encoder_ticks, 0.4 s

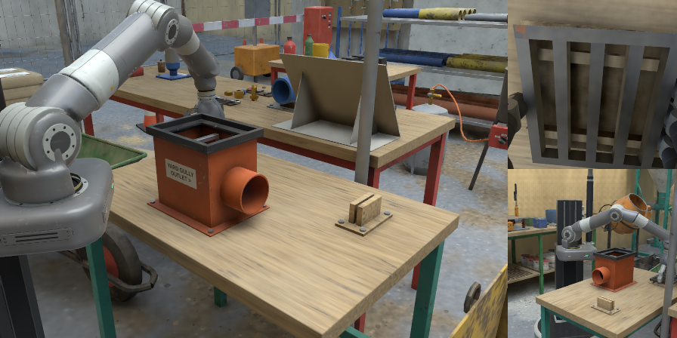R joints -49 58 20 64 -43 75 -78, 432 590 33, 4 -5 -100, -61 79 -6, 138, tips 0 -79 177, 30 82 179, 0 82 179, -30 82 179. Torso joints 644. Base. Camera 298 -865 545, 17 91 -37, 98 -19 -1
1496,2705,2276,2774,1553,2897,1165,138,0,-79,177,30,82,179,0,82,179,-30,82,179,644,0,0,2048

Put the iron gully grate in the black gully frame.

1496,2682,2275,2782,1550,2918,1157,122,0,-36,179,30,58,183,0,58,183,-30,58,183,644,0,0,2048
